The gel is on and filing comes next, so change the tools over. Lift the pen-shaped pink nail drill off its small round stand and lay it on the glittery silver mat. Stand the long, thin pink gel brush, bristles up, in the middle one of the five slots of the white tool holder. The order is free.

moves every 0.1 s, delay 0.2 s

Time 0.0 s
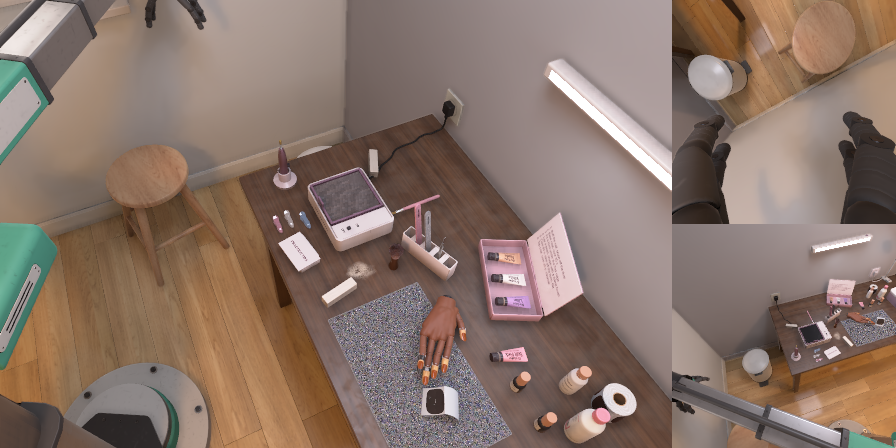C555 R387707574500600500400500505126t518426647i518574647m482574647r482426647e382645550

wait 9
R501500499t500501500i500499500m500499500r500501500
R504500492502504500500t500509500i500491500m500491500r500509500
R508500483505508499500t500512500i500488500m500488500r500512500
R513499474507512498500t500511500i500489500m500489500r500511500
R518499469508514497500t500507499i500490499m500490499r500510499
R520498466509515497500t500505500i500489500m500489500r500511500
R522497464509516497500t500505500i500489500m500489500r500511500
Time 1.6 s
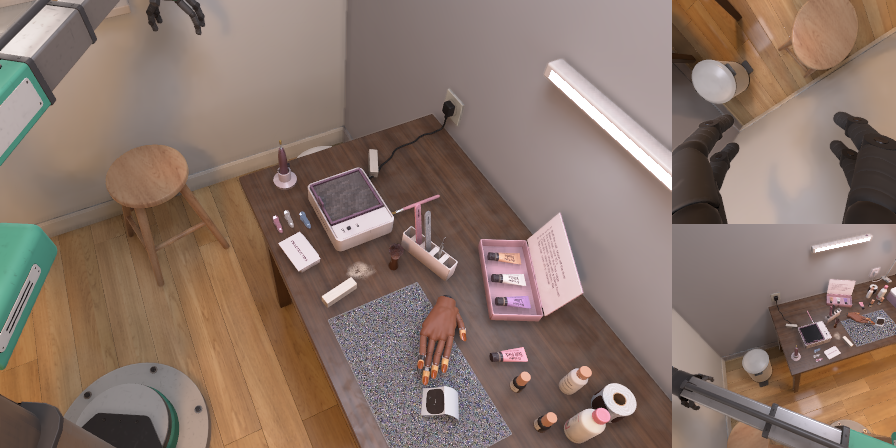C555 R390707568502600506401501517108t518438647i518562647m482562647r482438647e384645539

R524497463508516496500t500506500i500488499m500488499r500512499
R525496463508515495500t500508500i500489495m500489495r500511495
R526495462508515495500t500508500i500488490m500488490r500512490
R527495460507515495500t500509499i500487485m500487485r500513485
R528495459507515495500t500509495i500489489m500489489r500511489
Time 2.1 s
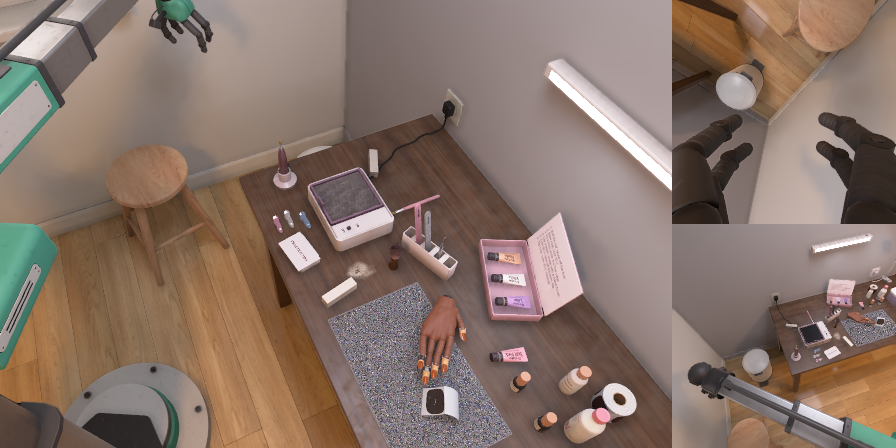C555 R403705548513597520411502545080t518448647i518544645m482544645r482456645e388645512

R528494459507515495500t500509492i500497494m500497494r500503494
R528494459506514494500t500509488i500497498m500497498r500503498
R528493459506513494500t500511489
R527493458505513494500t500509495i500497499m500497499r500503499
R526493457505513494500t500505503i500488496m500488496r500512496
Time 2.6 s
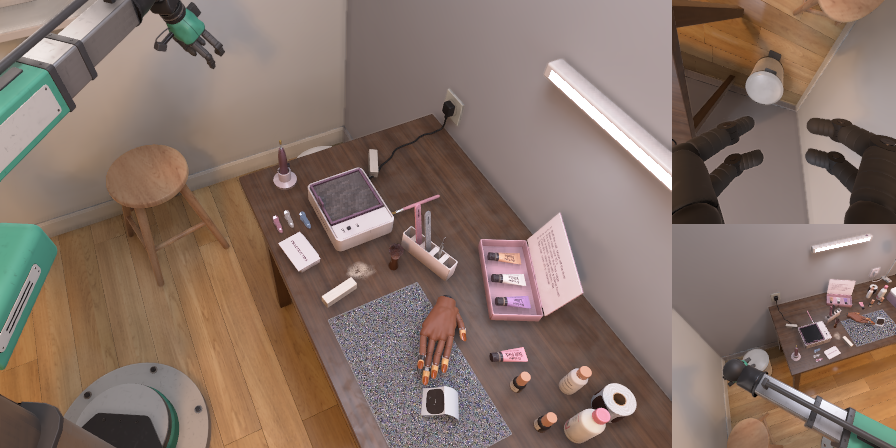C555 R419702526528592527427502568051t518463638i518530631m482530631r482470631e393645486

R526493458505513494500t500496502i500499500m500499500r500501500
R526492458504512494500t500499496
R525492458504512494500t500501495i500505502m500505502r500495502
R524492457503512494500t500503497
R524492456503511494500
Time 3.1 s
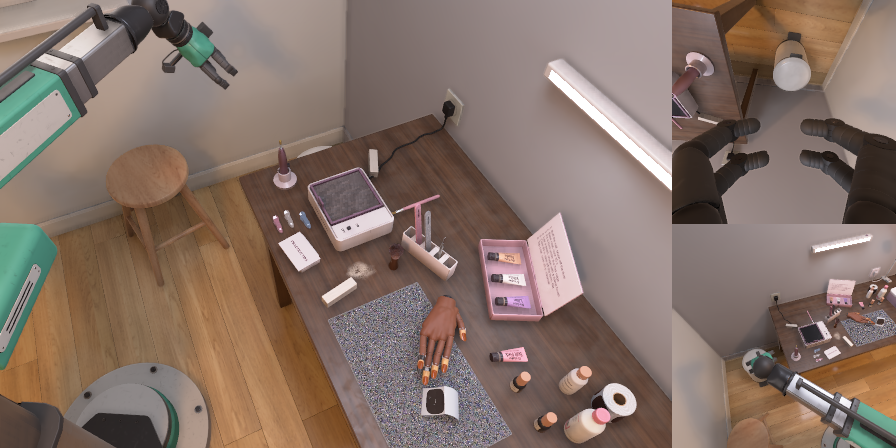C555 R434698503545585527446501584041t518469634i518525630m482525630r482475630e396645463

R523492457503511494500t500501500
R522491456503511494500t500501500
R521491457503511493500
R518492461502510494500
R515494468501508495500
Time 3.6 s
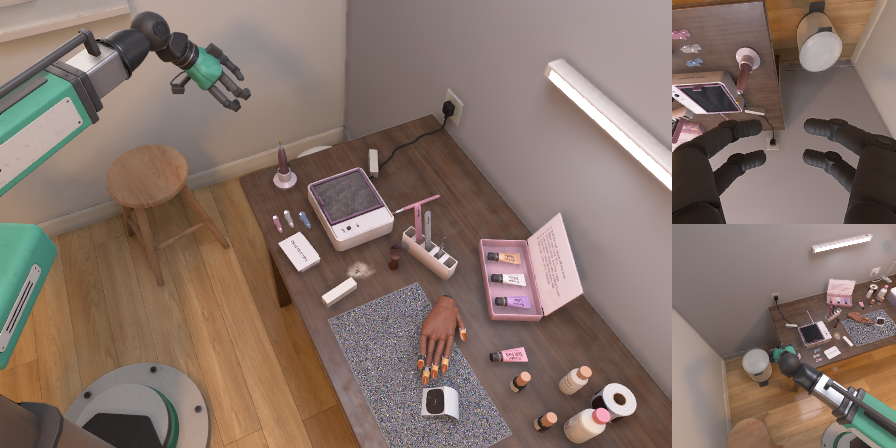C555 R447693478559578522465500594039t518472631i518527630m482527630r482473630e398645443

R511495476501506496500
R508496483501504497500
R504498491
hold
hold
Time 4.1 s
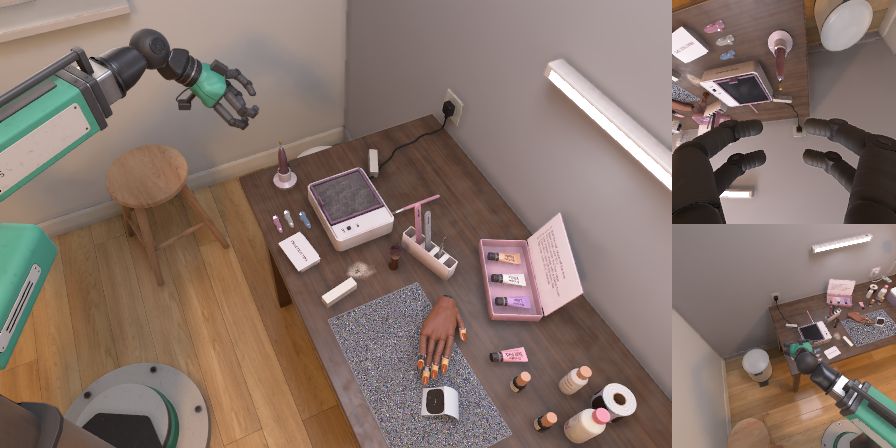C555 R455690462568572516478500598039t518472631i518527630m482527630r482473630e399645432

hold
R500502500
R500505500
R500510500e500510501
R500516500e500516501
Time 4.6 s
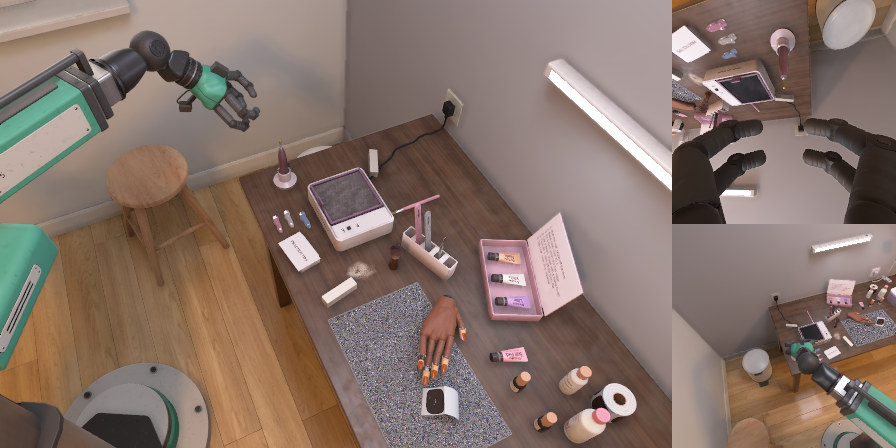C555 R455690461568572515478500598039t518472631i518527630m482527630r482473630e399646431

R500522500e501520501
R500526500e502522502
R500529500e503522502
R500527500e502522502
R500526500e501522501
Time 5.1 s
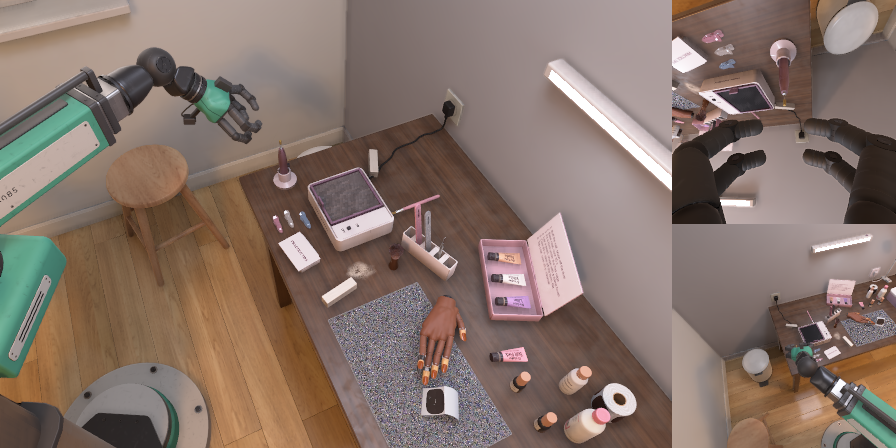C555 R455701461567573515478500598039t518472631i518527630m482527630r482473630e400655431

R500525500e500522501
R500526500e501522501
R500526500e500522501
R500525500e500522501
R500526500e500522501
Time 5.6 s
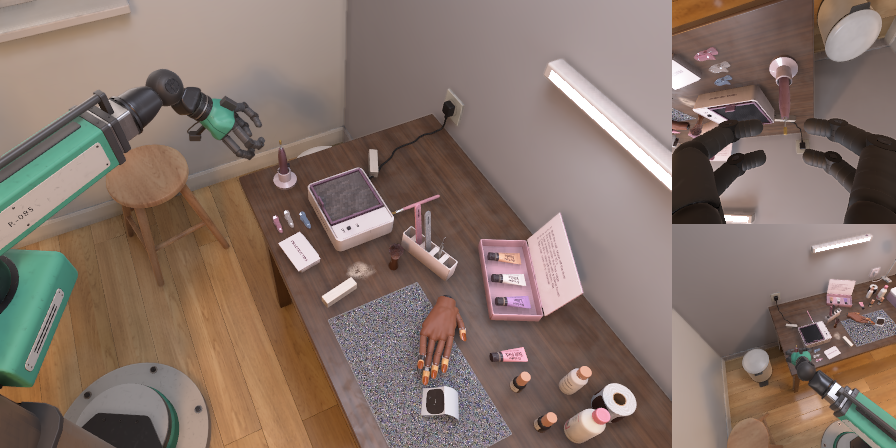C555 R455714461566573515478500598039t518472631i518527630m482527630r482473630e400667431

R500525500e500522501
R500525500e500521501
R500525500e500522501
R500526500e500522501
R500526500e501522501
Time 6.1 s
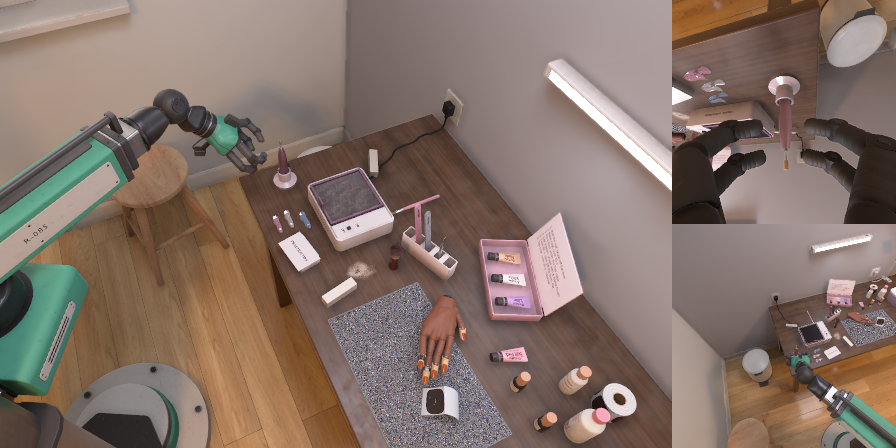C555 R455726461567573515478500598039t518472631i518527630m482527630r482473630e400680431

R500525500e500522501
R500522500e499522501
R500518500e497520500
R500511500e498513501
R500504500
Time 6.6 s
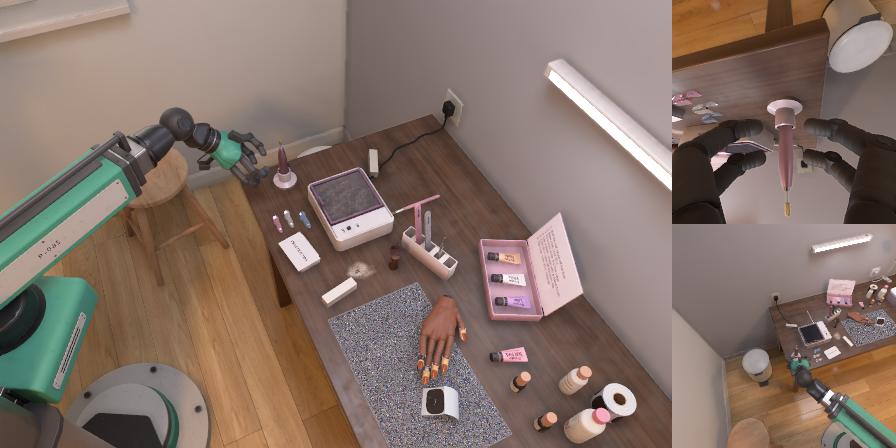C555 R455738461567572515478500598039t518472631i518527630m482527630r482473630e400692431

hold
hold
hold
R513500503500501500500t500503500i500497500m500497500r500503500
R525501506t500504499i500495499m500495499r500505499
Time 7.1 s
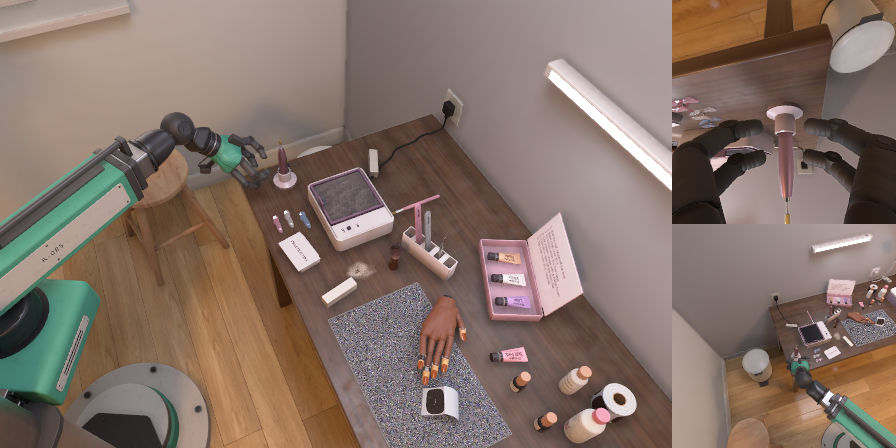C555 R455740461568572515478500598039t518472631i518527630m482527630r482473630e399696431

R527501507t500503500i500497500m500497500r500503500
R520500506t500503499i500494498m500494498r500506498
R511500503t500500501i500500501m500500501r500500501
R504500501
hold
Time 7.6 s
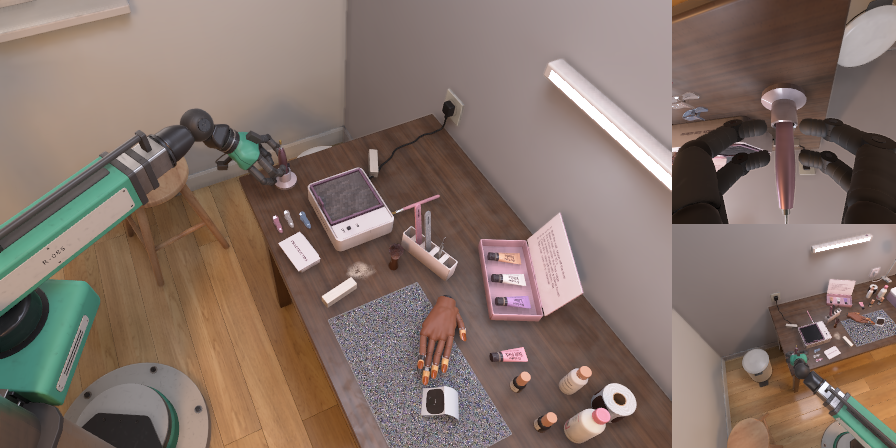C555 R466740464568572515479500598029t518477630i518522629m482522629r482478629e409696435

hold
Rt500504500i500496500m500496500r500504500
Rt500505500i500495500m500495500r500505500
Ri500495500m500495500r500505500
Rt500503500i500495500m500495500r500505500
Rt500503500i500496500m500495500r500504500
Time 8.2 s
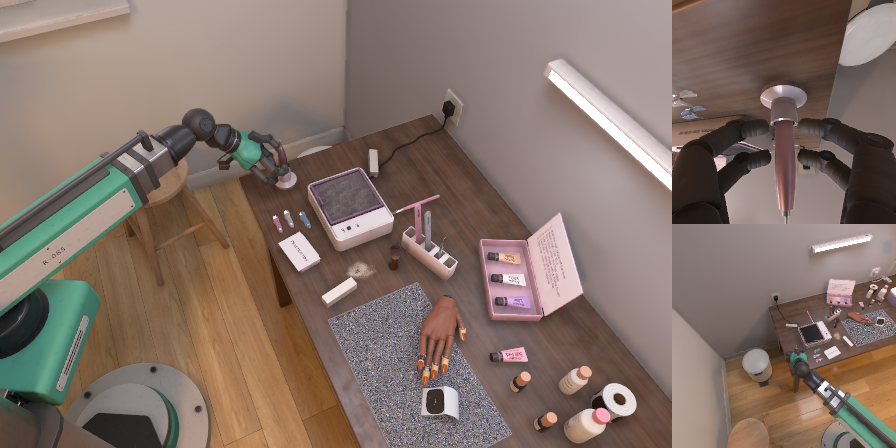C555 R467740464568572515479500598026t518479631i518521631m482521631r482479631e410696435

Ri500497500m500499500r500501500
Rt500501499i500499499m500499499r500501499
Rt500501498i500496498m500494497r500506497
Rt500504497i500491495m500489494r500511494
Rt500507496i500487493m500484492r500516492
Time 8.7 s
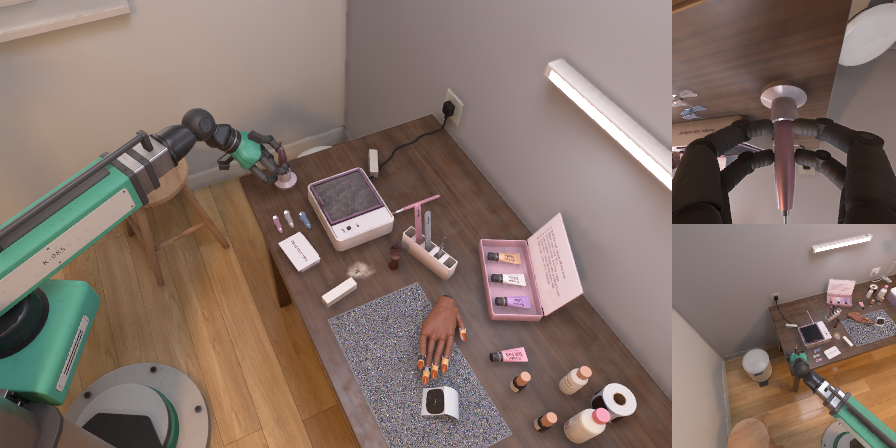C555 R467740464568572515479500598016t518483630i518515630m482518631r482482631e410696435

Ri500490495m500486493r500514493
Rt500502499i500497499m500488494r500512494
Rt500496504i500511506m500499501r500501501
Ri500511506r500502501
Rm500498500
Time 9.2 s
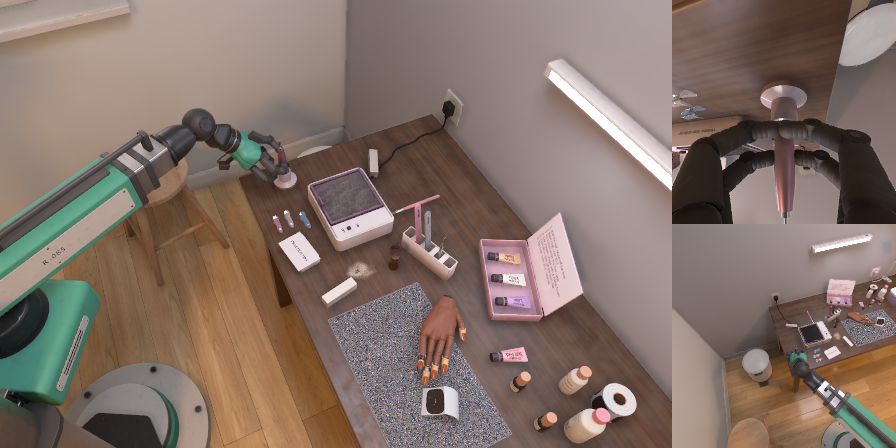C555 R467740464568572515479500598000t518489627i518504625m482516630r482484630e410696435

R500500500m500497499
R500495500m500496499r500504499e500495501
R500487500r500504498e500487501
R500479500m500495498r500505498e499481500
R500475500e499478500
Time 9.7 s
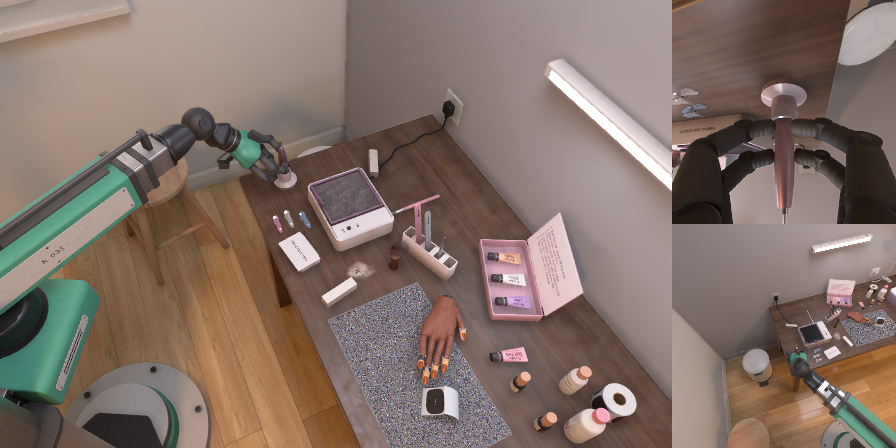C555 R467738464568572515479500598013t518485631i518514630m482517632r482483632e409695435

R500475500m500495497r500505497e499478500
R500479500m500494497r500506497e501478501
R500487500499500501500e501485501
Rm500494497r500506497
Rr500507497
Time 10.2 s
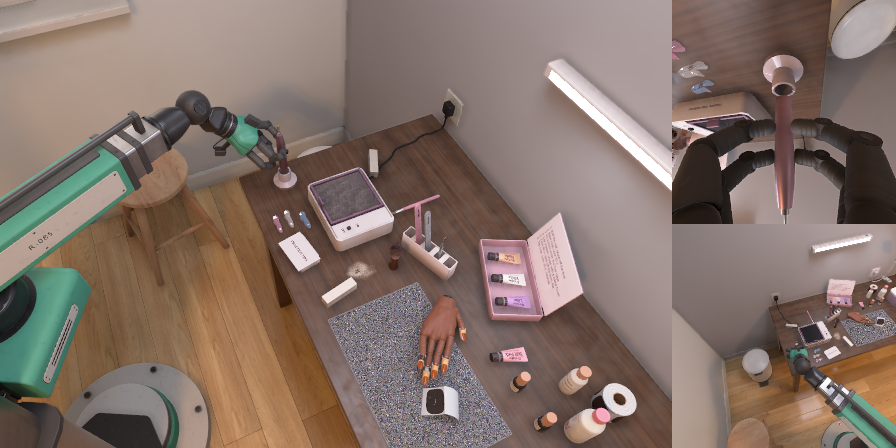C555 R467726464568572515479500598013t518485631i518514630m482517632r482483632e409683435

Rm500493496r500507496
hold
hold
R504499495504503500500r500508496
R509497489508507500500m500492496
R514496484511510499500
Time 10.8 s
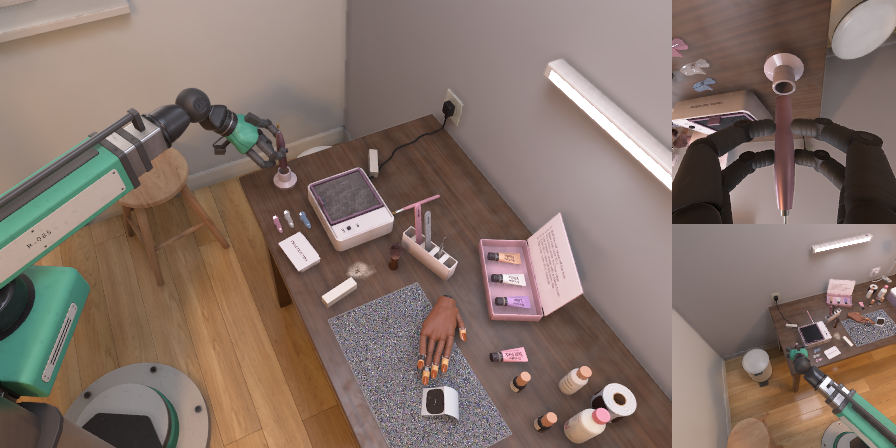C555 R467726464568572514479500598013t518485631i518514630m482516631r482484631e410682435

R516496481512512500500
R517496479513513500500r500509496
R517495479514513500500m500491496
R517495479514512500500
R516496480514512500500
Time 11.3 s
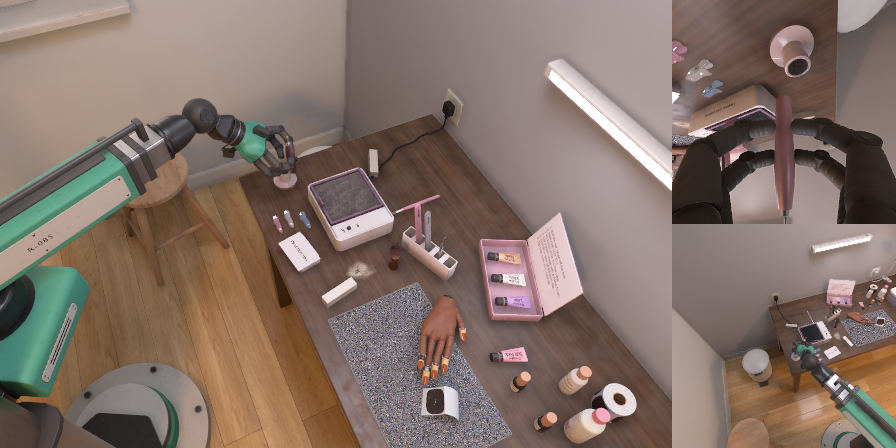C555 R474724455571569515498480598013t518485631i518514630m482516631r482484631e414682427

R515496480514512501500r500510495
R516496479514512501500m500490496
R516496479514512501500
R515497480514512501500
R515497479514512501500m500490495r500511495
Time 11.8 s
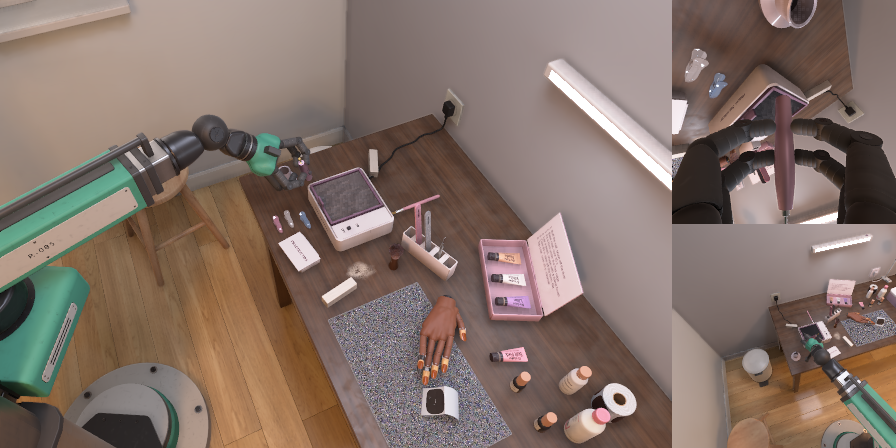C555 R483722444574565517520455587013t518485631i518514630m482516631r482484631e419682417

R515497479515512501500
R515497479515511502500m500489495
R515498479514511502500
R515498479514512502500r500512495
R514498479514512502500
